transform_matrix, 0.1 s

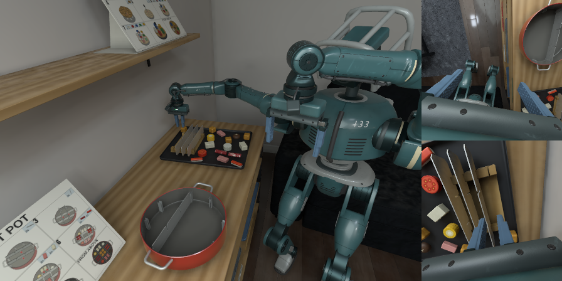R 124 -785 124, 0 0 -100, 39 -92 0, 22. L 413 -52 402, 0 0 -100, 0 -100 0, 110. Base. Camera 919 112 725, -65 -56 -52, -62 78 -6
right matrix: 0.921 0.390 -0.003 0.124 0.390 -0.921 -0.001 -0.785 -0.003 -0.001 -1.000 0.124; gripper: 0.022
left matrix: 1.000 0.000 0.000 0.413 0.000 -1.000 0.000 -0.052 0.000 0.000 -1.000 0.402; gripper: 0.110
base: 0.000 0.000 0.000

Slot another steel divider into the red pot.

right matrix: 0.921 0.389 -0.002 0.123 0.389 -0.921 0.000 -0.769 -0.002 -0.001 -1.000 0.098
